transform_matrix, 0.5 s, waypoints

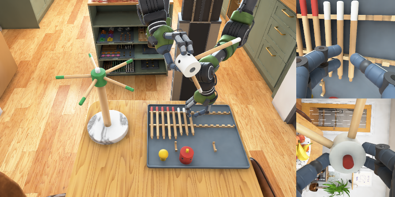R 691 -188 1395, 88 46 -5, -1 13 99, 42, tips 0 -28 144, 12 31 147, -12 31 146. L 551 -92 1021, -6 -29 -96, 5 96 -29, 13, tips 0 15 145, 12 -14 146, -12 -14 147. Base. Camera 1234 -270 1762, -72 -2 -69, -3 100 0
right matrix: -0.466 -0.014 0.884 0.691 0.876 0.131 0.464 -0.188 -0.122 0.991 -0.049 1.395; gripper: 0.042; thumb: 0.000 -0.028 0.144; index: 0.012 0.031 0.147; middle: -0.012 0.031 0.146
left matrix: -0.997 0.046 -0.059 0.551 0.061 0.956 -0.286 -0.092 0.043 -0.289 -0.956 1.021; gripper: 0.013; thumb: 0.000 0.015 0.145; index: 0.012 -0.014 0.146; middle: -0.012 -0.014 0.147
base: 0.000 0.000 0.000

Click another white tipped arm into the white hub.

right matrix: -0.349 0.312 0.884 0.692 0.727 -0.505 0.465 -0.188 0.592 0.804 -0.051 1.395; gripper: 0.027; thumb: 0.000 0.001 0.132; index: 0.012 0.006 0.139; middle: -0.012 0.006 0.139
left matrix: -1.000 -0.020 0.007 0.543 -0.021 0.975 -0.221 -0.090 -0.003 -0.221 -0.975 1.010; thumb: 0.000 0.016 0.145; index: 0.012 -0.015 0.146
